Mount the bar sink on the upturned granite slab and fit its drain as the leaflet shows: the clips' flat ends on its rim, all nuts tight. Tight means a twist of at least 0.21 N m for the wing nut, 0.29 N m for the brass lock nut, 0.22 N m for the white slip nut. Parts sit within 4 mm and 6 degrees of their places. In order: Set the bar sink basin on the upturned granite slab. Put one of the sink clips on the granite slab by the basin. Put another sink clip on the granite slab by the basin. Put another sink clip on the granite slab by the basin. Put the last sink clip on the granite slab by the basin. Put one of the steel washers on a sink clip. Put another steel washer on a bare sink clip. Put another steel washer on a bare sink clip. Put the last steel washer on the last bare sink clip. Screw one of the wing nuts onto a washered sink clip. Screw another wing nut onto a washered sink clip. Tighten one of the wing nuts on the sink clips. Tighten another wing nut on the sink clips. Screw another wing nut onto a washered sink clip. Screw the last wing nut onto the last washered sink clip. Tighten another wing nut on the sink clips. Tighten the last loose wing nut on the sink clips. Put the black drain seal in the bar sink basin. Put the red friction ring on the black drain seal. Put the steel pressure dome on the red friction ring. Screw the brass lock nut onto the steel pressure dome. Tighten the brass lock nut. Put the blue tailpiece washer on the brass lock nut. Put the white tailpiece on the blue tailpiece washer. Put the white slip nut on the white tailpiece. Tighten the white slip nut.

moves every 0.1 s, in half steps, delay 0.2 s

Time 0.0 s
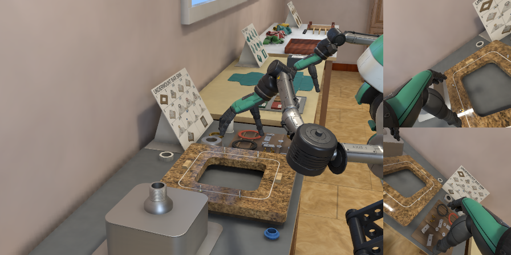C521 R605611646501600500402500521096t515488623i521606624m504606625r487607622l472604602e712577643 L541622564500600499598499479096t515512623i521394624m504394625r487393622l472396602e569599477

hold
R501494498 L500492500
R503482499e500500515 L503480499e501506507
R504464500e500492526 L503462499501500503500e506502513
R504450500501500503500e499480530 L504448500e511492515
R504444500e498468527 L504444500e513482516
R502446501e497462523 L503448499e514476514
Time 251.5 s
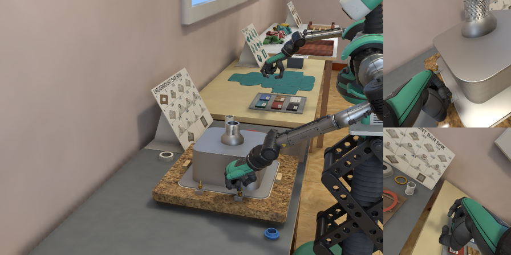C521 R597631756500600500409500540013t517527607i517567608m506543574r490540566l479539559e704569742 L539666553510597522592499460000t522456581i517452625m506457575r490460566l478462560e620574500

L509498499
L515498500e515502495
L515500500
L509500499
hold
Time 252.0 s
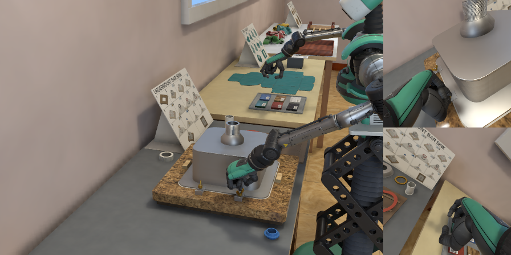C521 R597631756500600500409500540013t517527607i517567608m506543574r490540566l479539559e704569742 L541666553510597522592499460000t522456581i517453624m506457575r490460566l478462560e622575499

hold
hold
hold
L506500491
L510500487i500501499
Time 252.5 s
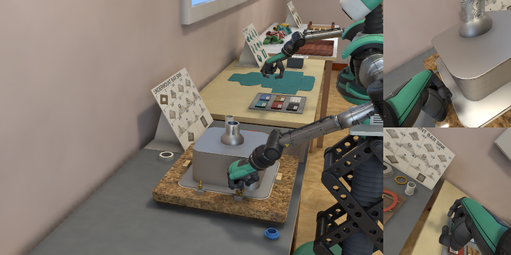C521 R597631756500600500409500540013t517527607i517567608m506543574r490540566l479539559e704569742 L541666553510597522592499460000t522456581i517453624m506457575r490460566l478462560e622574499

L509500489
hold
hold
hold
L500498500
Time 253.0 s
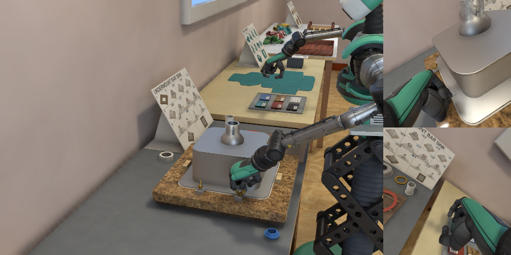C521 R598631756500600500409500540013t517527607i517567608m506543574r490540566l479539559e704569742 L543666551510597522592499460000t521457581i518455624m506457575r490460566l478462560e623574499

L502496501
L502488501
L502478501
L500470500
L494468498
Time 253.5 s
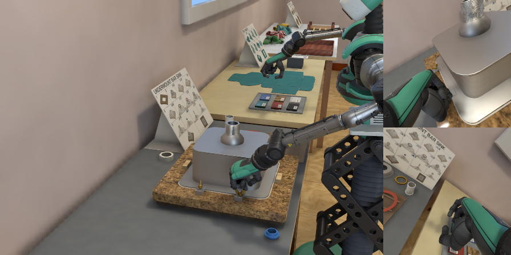C521 R598631756500600500409500540013t517527607i517567608m506543574r490540566l479539559e704569742 L543664551510597522592499460000t521457581i518456623m506457575r490460566l478462560e625574499

L477470482
L460474466
L464484471i500498501
hold
hold
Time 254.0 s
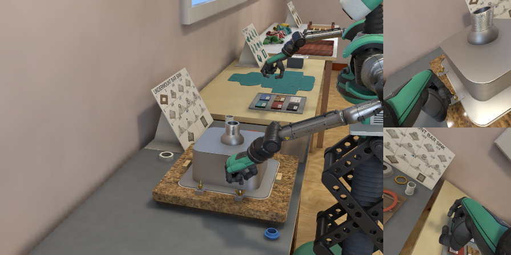C521 R598631756500600500409500540013t517527607i517567608m506543574r490540566l479539559e704569742 L537657547510597522592499460000t521457581i518456623m506457575r490460566l478462560e625574499

Li499498501
hold
L506504496
L515512491
L519522490
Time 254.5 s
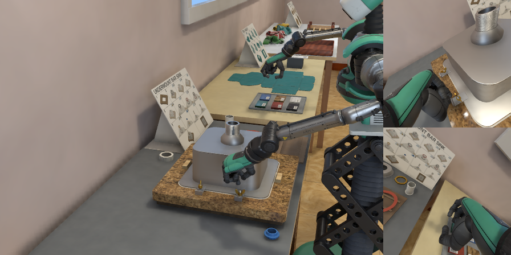C521 R598631756500600500409500540013t517527607i517567608m506543574r490540566l479539559e704569742 L537657546510597522592499460000t522456581i517454624m506457575r490460566l478462560e625574499

L512532496
L504534500
L500532500
L494520500
L488506504
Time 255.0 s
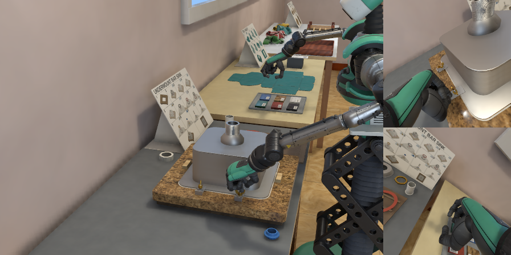C521 R598631756500600500409500540013t517527607i517567608m506543574r490540566l479539559e704569742 L540664545511597522592499460000t522456581i517454624m506457575r490460566l478462560e624574499

L484496509
L485496511
L491500516
L496502520
L502502522
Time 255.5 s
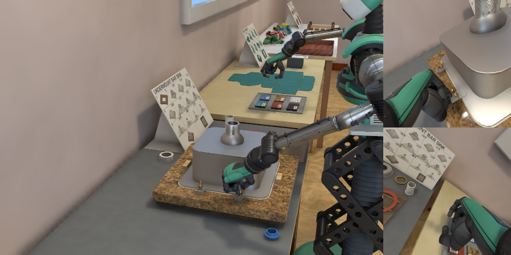C521 R598631756500600500409500540013t517527607i517567608m506543574r490540566l479539559e704569742 L537665547510597522592499460000t522456581i517454624m506457575r490460566l478462560e620575500

L507502520
L508502518
L509502515i500497501
L508502512
L507502509i499497501
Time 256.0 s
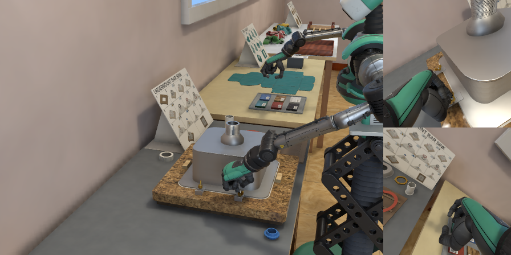C521 R597631755500600500409500540013t517527607i517567608m506543574r490540566l479539559e704569742 L537665550510597522592500460000t522456581i517454624m506457575r490460566l478462560e619575500

Li499497501
hold
hold
L509500504i500502499
L515500506
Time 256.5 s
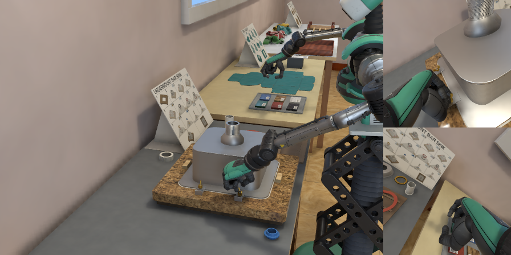C521 R598631756500600500409500540013t517527607i517567608m506543574r490540566l479539559e704569742 L538666552510597522592499460000t522456581i517449626m506457575r490460566l478462560e619575500

Li500502499
hold
L506500502i501505499
Li501506498
Li501507498
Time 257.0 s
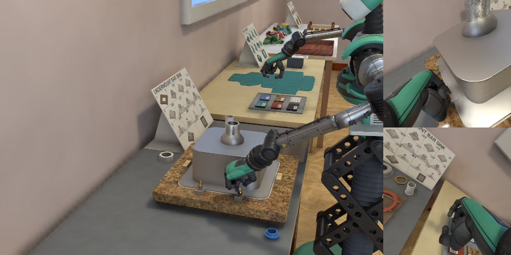C521 R597631756500600500409500540013t517527607i517567608m506543574r490540566l479539559e704569742 L539666552510597522592500460000t522456581i516446626m506457575r490460566l478462560e620574500

L506500500
L511500500i501508498
L513500501
hold
Li502511497
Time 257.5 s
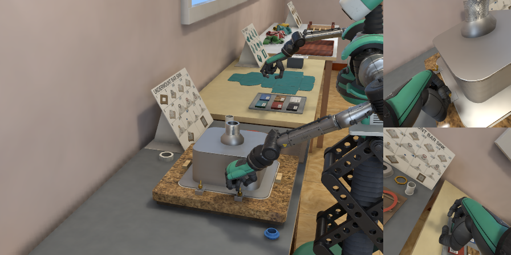C521 R597631756500600500409500540013t517527607i517567608m506543574r490540566l479539559e704569742 L540665552510597522592500460000t522456581i516446626m506457575r490460566l478462560e621574500

Li502512496
Li502512496
L509500499i502512496
L513500499i502513495
L520500499i503514495
